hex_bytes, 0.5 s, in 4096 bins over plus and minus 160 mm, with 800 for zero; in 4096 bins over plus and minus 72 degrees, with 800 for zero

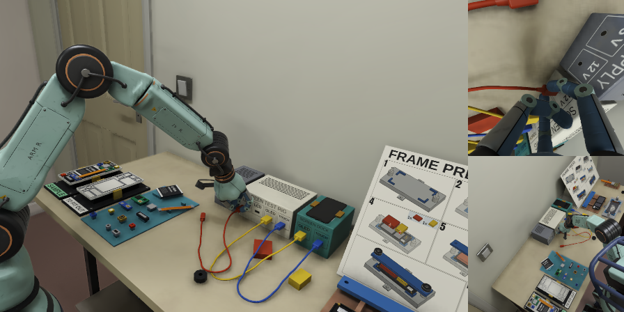R 45 516 858, 31 89 33, 60 -45 66, 20, tips 0 28 99, 12 3 142, -13 4 142. Base. Camera 565, 2 37 93, 100 -6 0

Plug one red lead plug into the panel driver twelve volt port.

81388A848800800800F858008008008008008008008008007FC8007FF
